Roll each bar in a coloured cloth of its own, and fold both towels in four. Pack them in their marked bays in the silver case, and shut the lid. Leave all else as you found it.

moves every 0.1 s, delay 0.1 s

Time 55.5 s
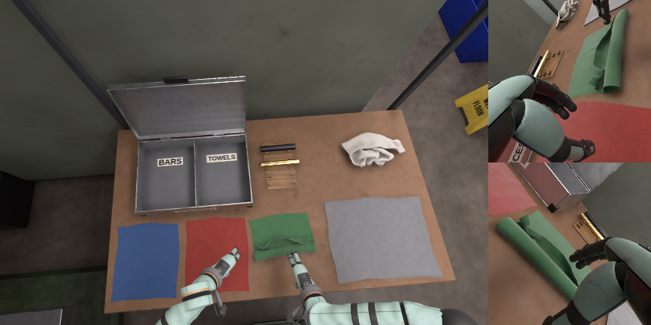C570 R543744245497599517481483597081t512490603i518589604m504589605e617671215 L491740250507599508440511421039t513487604i518435605m503434605e431709172

R497497490503503501500e479480497 L491497493502503499500
Re490494499 L497498496501502500500
hold
hold
hold
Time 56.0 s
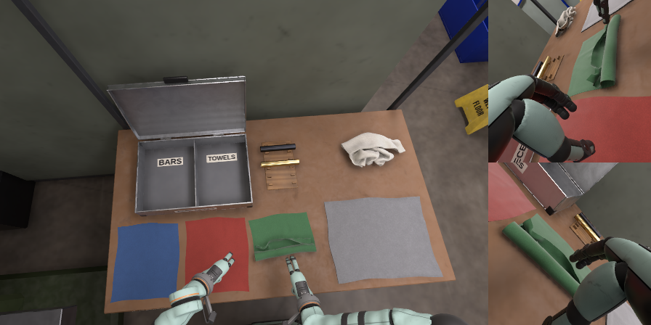C570 R542744242496598521485479597081t512490603i518589604m504589605e607661214 L487739248509599511436514424039t513487604i518435605m503434605e427709166

hold
Rt501500500i500499501
Rt514507502i500504499m500503500
Rt540532498i502514493m500513498
Rt550558483i503526484m500527491
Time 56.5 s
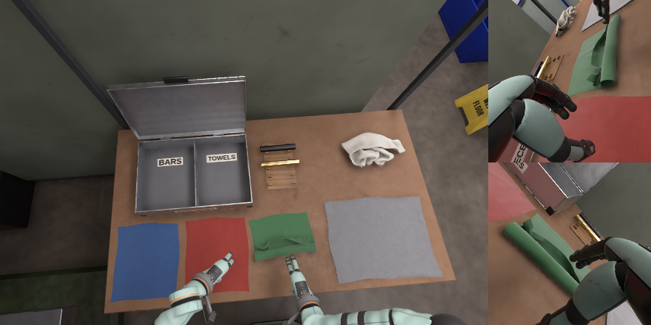C570 R542743242496598520484479597081t519492604i518591604m504591605e607661214 L487739248509599511437514424039t513487604i518435605m503434605e427709166

Rt535576466i504525482m500528488
Rt500572460m500524486
Rt483548472m500514490
Ri501503496m500509492
Rt493507495i500500499
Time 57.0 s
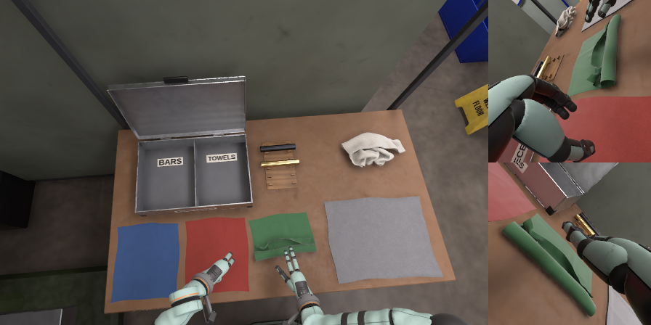C570 R542743242496598520485479597030t557578568i522617585m503625590e607661214 L487739248509599511437514424039t513487604i518435605m503434605e427709166

Rt495503499
R501500499i500504495m500500499e498500500 L501499500500501500500
R501502499501500500500e492496499 L500499501500504500500
R500505499502500500500m500500499e486492498 L500499503500507499500
R500508500502500500500t499501499m500499500e478489496 L500500504501510499500
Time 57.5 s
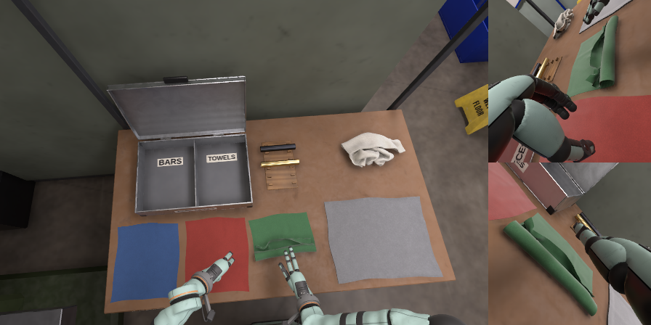C570 R542745242496598521484478596023t547587563i522618585m503626589e605660214 L487739249509599510433514427039t513487604i518435605m503434605e427709167

R500511501502500500500m500499500e469486493 L499501505501512499500
R501512501503500501500i500499500m500503496e462485490 L498502507501514499500
R501512501504500501500i501502497m500505494e456489487 L499502507501515498500
R501513501503500500500i500499500e453492484 L499501507501515498500
R501512501503500500500i501504495e454496482 L499502507501515499500
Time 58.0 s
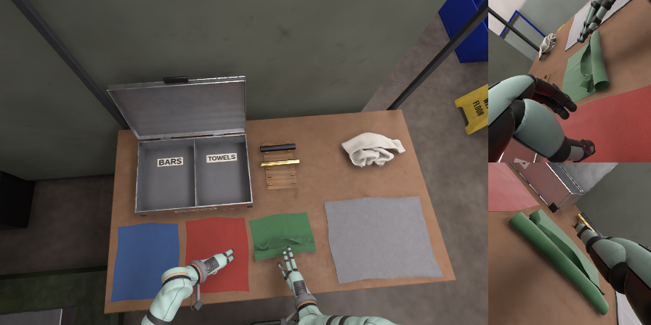C570 R541752243495596527484473595021t546588562i522617586m503625590e587653209 L486741252515598509418517446039t513487604i518435605m503434605e431711171

R501508501e465500485 L499502506502514499500
Re484502493 L500500503501508499500
Ri500503496m500499500
R502498499501500500500i500499500m500503497
Ri500502497
